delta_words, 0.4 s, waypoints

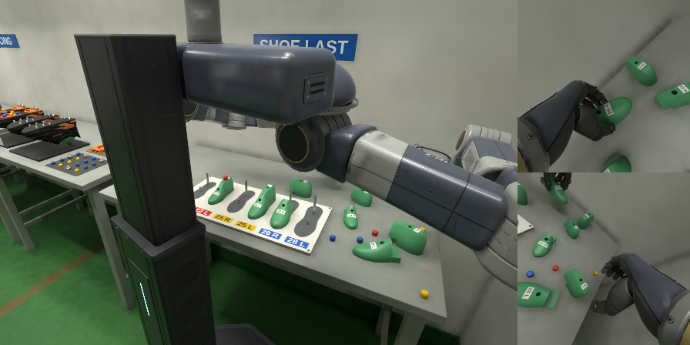R 443 390 590, 0 100 0, 36 0 93, 61, tips 15 9 124, 21 85 125, 4 84 125, -13 85 122, -28 87 109. L 274 450 942, 0 100 0, -60 0 -80, 41, tips 16 -18 124, 21 -75 126, 4 -73 125, -13 -71 122, -27 -69 109. Base. Camera 545, 0 45 89, 100 0 0

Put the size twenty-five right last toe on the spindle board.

R left 1 close 1t500500500i500500500m500500500r500500500l500500500 L left 81 up 36 near 31 cw 19 close 15t499474494i500515497m501507498r500503499l500500500 B500500500
